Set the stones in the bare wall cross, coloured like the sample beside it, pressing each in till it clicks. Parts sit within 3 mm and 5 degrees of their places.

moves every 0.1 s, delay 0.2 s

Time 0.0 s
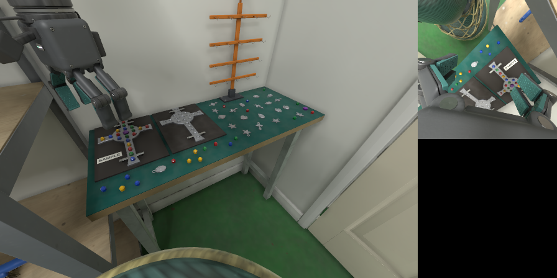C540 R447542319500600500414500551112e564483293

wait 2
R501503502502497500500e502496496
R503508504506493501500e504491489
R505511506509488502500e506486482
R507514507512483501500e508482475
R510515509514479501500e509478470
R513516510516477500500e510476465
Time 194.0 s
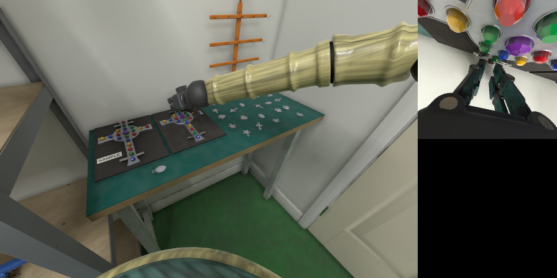C540 R463583410448549570420500440019e590512311

R511472477493504495540e496460471
R515469468490505493540e494452462
R518470464488505492520e496455461
R519473462487506492500e503466465
R519474460486506492500
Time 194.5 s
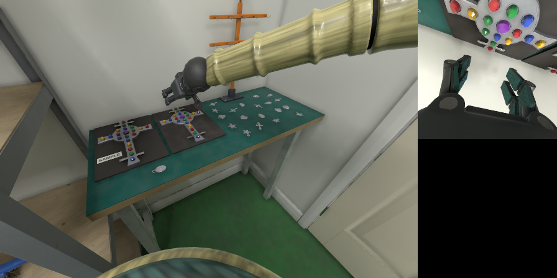C540 R469569399456560567416500445080e589496300

R520476459484507491500
R521478459484507491500
R522480458484506492500
R522484459484506493500
R521489463485507493500e506491486
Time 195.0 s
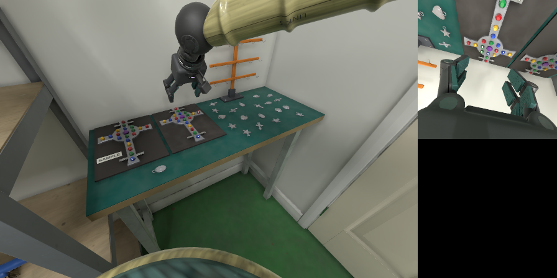C540 R480556377474581553410500456080e593484284

R517495469486506494500e501492489
R512502478487505495500
R508506487488505496500
R503505494493503497500
hold
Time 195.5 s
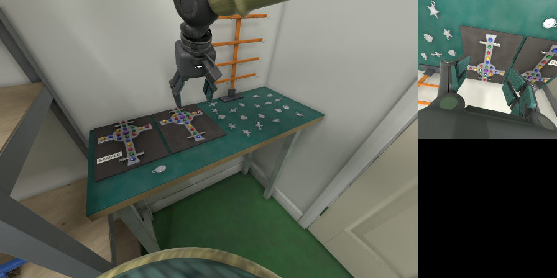C540 R489553361487593533406500465080e597480278

hold
hold
hold
hold
hold
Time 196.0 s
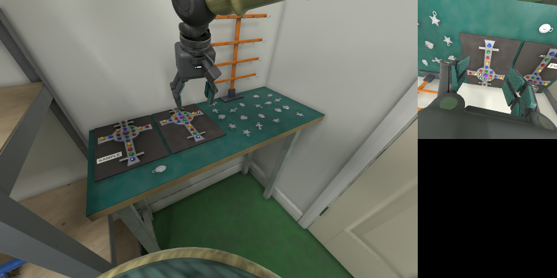C540 R489554360490595530406500467080e596480279

hold
hold
hold
hold
hold
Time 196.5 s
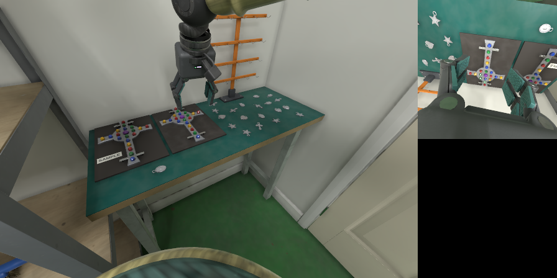C540 R489554360490595530406500467080e596481279

hold
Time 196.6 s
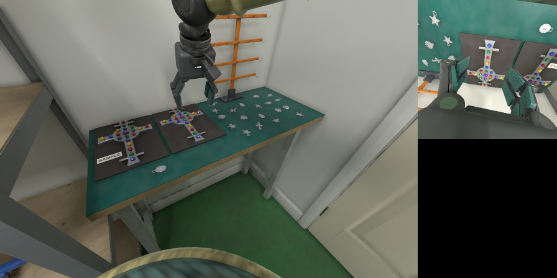C540 R489554360490595530406500467080e596481279

hold
hold
hold
hold
hold
hold
hold
hold
hold
hold
hold
hold
R500500500
done
